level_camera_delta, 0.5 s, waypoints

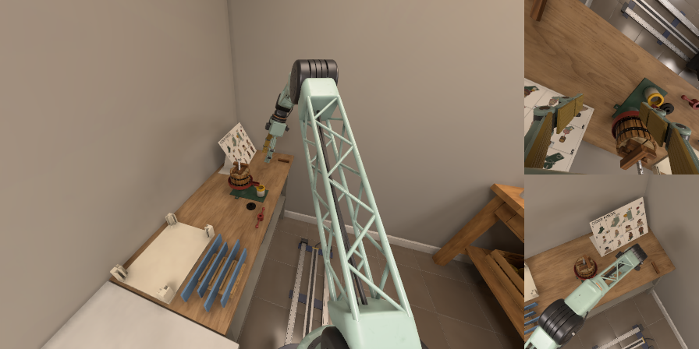R 25 569 1018, -29 95 -4, 11 -1 -99, 120. Base. Head -20 36. Camera 1601, 0 58 81, 100 0 0

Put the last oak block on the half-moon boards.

R550546581519455445500 B500500500
